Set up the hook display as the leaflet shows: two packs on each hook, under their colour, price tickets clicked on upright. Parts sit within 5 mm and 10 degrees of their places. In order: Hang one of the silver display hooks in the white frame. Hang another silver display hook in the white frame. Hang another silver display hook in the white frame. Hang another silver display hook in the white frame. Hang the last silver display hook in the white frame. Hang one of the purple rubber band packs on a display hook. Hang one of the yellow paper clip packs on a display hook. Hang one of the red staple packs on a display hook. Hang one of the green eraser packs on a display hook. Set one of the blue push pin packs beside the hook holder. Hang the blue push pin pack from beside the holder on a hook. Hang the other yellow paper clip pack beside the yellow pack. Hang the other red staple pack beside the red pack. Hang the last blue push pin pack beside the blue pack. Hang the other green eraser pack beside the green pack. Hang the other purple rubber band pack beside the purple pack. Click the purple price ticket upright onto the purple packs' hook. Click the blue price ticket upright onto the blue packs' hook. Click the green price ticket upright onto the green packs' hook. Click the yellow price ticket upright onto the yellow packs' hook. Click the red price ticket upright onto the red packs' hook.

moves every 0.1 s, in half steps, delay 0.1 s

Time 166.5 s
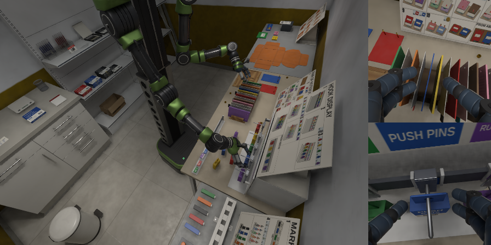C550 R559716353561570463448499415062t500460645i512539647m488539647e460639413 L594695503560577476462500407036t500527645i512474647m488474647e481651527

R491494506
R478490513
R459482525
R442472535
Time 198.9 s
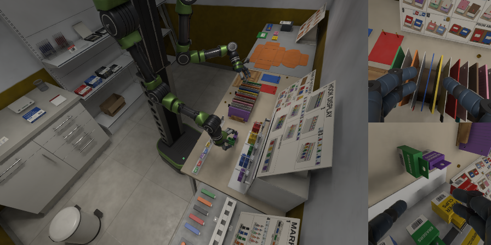C550 R547715387565569533533436569063t500459646i512540646m488540647e447648431 L594695503560577476462500407036t500527645i512474647m488474647e481651527

R501498505487480506500
R500498504
hold
hold
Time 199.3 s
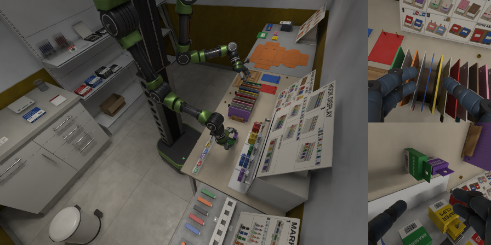C550 R547716388558574535527442577063t500459646i512540646m488540647e449648430 L594695503560577476462500407036t500527645i512474647m488474647e481651527

hold
R500500504492488505500
R502500508483474508500
R505500510477464512500
R506502513476460513500
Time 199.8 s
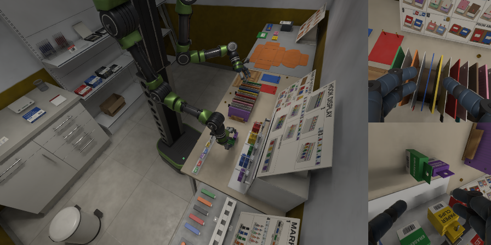C550 R547716389554576535524446581063t500459646i512540646m488540647e450648430 L594695503560577476462500407036t500527645i512474647m488474647e481651527

R505502515476460513500
R505500515475462515500
R505500515475462515500
R505500515476462516500
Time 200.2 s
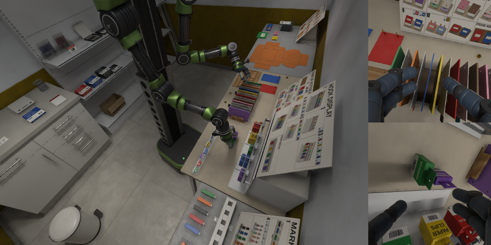C550 R548717391540585535507459591063t500459646i512540646m488540647e453647430 L594695503560577476462500407036t500527645i512474647m488474647e481651527

R505502515476462516500
R508502514476462516500
R507502516476462516500
R505500515476462516500
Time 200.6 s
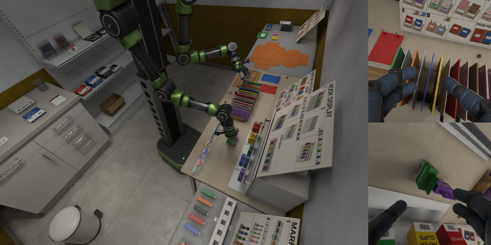C550 R549717393524593529489473596063t500459646i512540646m488540647e457646431 L594695503560577476462500407036t500527645i512474647m488474647e481651527

R505500515476462516500
R505500515476462516500
R505502515476464516500
R503502514476466516500
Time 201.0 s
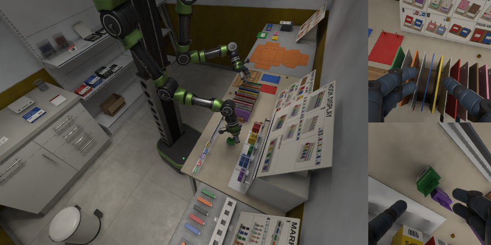C550 R550718395509598520470484594063t500459646i512540646m488540647e460644432 L594695503560577476462500407036t500527645i512474647m488474647e481651527

R503502514476466516500
R503502514476468516500
R505502515478470517500
R503502514478470517500
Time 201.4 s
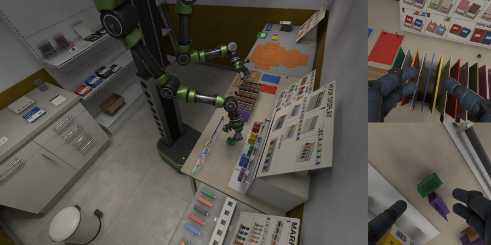C550 R551718397497600506453493588063t500459646i512540646m488540647e463644435 L594695503560577476462500407036t500527645i512474647m488474647e481651527

R503502514479470515500
R503502514479470515500
R503502514479470515500
R503502514478470517500
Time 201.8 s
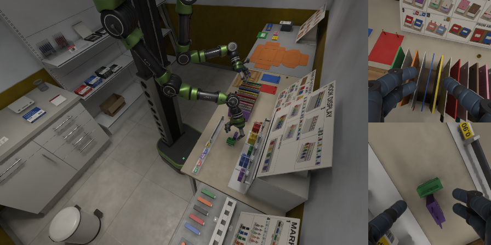C550 R551719399487599492438498579063t500459646i512540646m488540647e466643437 L594695503560577476462500407036t500527645i512474647m488474647e481651527

R502502513478470517500
R501502514478472517500
R502502513479472515500
R502502513480474514500
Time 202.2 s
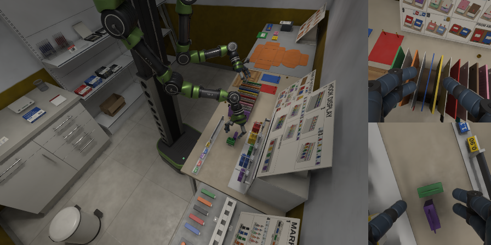C550 R552719401480595477426500567063t500459646i512540646m488540647e468642439 L594695503560577476462500407036t500527645i512474647m488474647e481651527

R501502510484478511500
R499502509488484509500
R500500504494490506500
hold
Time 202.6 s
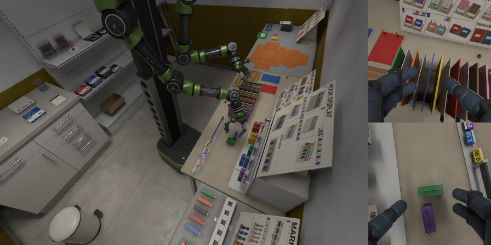C550 R552720403476590464417500556063t500459646i512540646m488540647e470641441 L594695503560577476462500407036t500527645i512474647m488474647e481651527

hold
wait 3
R496498500
R494498499
hold
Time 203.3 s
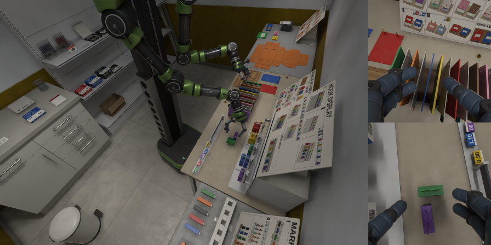C550 R553720403476590463416500554063t500459646i512540646m488540647e470641442 L594695503560577476462500407036t500527645i512474647m488474647e481651527

hold
R497498501
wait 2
R493524496
R488548488
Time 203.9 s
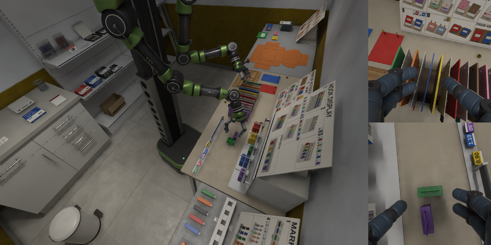C550 R552720403476590463416500554063t500459646i512540646m488540647e470641442 L594695503560577476462500407036t500527645i512474647m488474647e481651527

R484566483
R484566481
R485554482
R488540486
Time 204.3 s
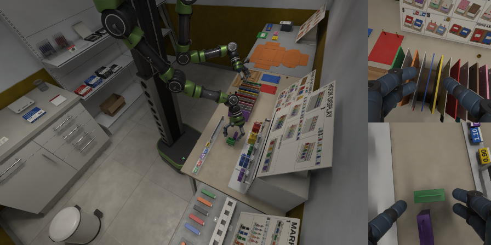C550 R551729401476590463416500554063t500459646i512540646m488540647e473639440 L594695503560577476462500407036t500527645i512474647m488474647e481651527

R492522490
hold
hold
R497498501
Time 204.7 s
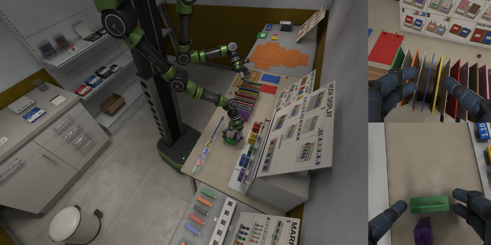C550 R549735398476590463416500554063t500459646i512540646m488540647e476637439 L594695503560577476462500407036t500527645i512474647m488474647e481651527

R497498501498498499500
hold
hold
hold
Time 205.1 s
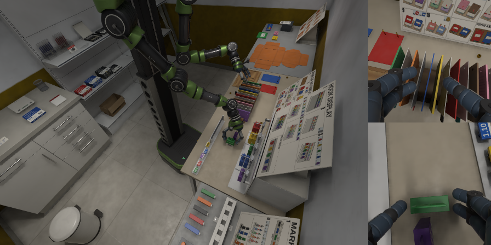C550 R549735398476590462416500554063t500459646i512540646m488540647e476637439 L594695503560577476462500407036t500527645i512474647m488474647e481651527

Rt500505500i500495500m500495500
hold
Rt500505500i500495500m500495500
Rt500505500i500495500m500495500
Rt500505500i500495500m500495500
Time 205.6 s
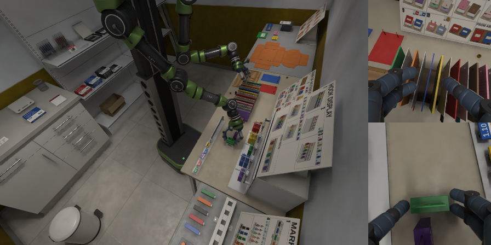C550 R549735398476590462416500554055t500463646i512536646m488536647e476637439 L594695503560577476462500407036t500527645i512474647m488474647e481651527

Rt500506500i500495500m500495500
Rt500506500i500495500m500495500
Rt500503499i500498500m500498500
Rt500509498i500494499m500494499
Rt500515495i500489497m500489497
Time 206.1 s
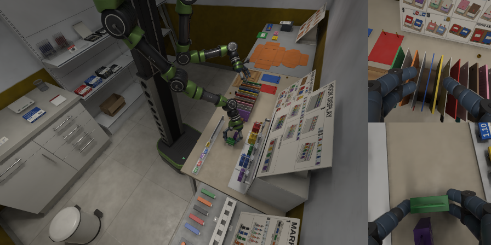C550 R549734398476590462416500554047t500468646i512532647m488532647e476637439 L594695503560577476462500407036t500527645i512474647m488474647e481651527

R497490501t500517495i500487497m500487497
R497474501t500517495i500486497m500486497
R498450499502504497500
R497424498506508494500
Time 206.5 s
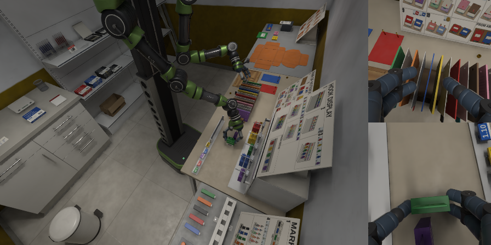C550 R549733398476590462416500554044t500470645i512531646m488531647e474638439 L594695503560577476462500407036t500527645i512474647m488474647e481651527

R495416497511516490500
R494422494518524485500
R495436492522532483500
R498444492524534480500
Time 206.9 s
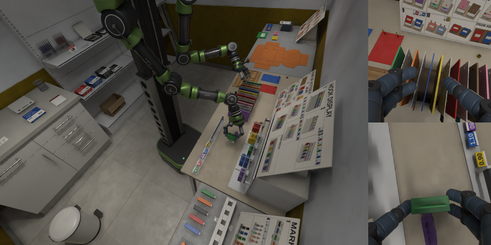C550 R549721398479593469420502560044t500470645i512531646m488531647e466643440 L594695503560577476462500407036t500527645i512474647m488474647e481651527

R497448493524536480500
R497448493524536480500
R497448493524536480500
R494450494524536480500
